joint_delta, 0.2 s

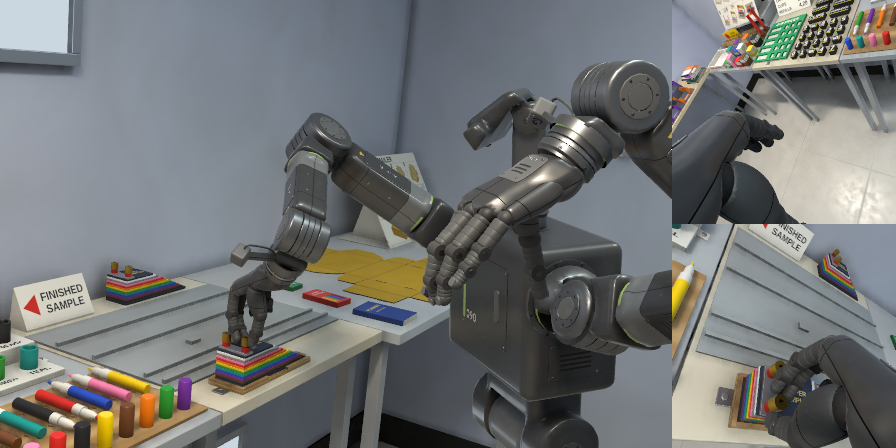R joints 129 13 -119 101 97 -97 145, 474 -102 93, 0 0 -100, 38 -93 0, 17, tips 15 31 125, 24 63 126, 7 62 125, -10 41 65, -21 39 59. L joints 20 112 23 88 110 -88 7, 382 495 354, 0 0 -100, -100 0 0, 96, tips 15 12 123, 21 -106 124, 4 -106 125, -13 -107 122, -28 -104 102. Torso joints 212. Base. Camera 788 1195 556, -32 -93 -19, -95 31 10

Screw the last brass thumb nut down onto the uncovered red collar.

R523559498601390590350499t500500500i500501500m500499500r500499500l500500499
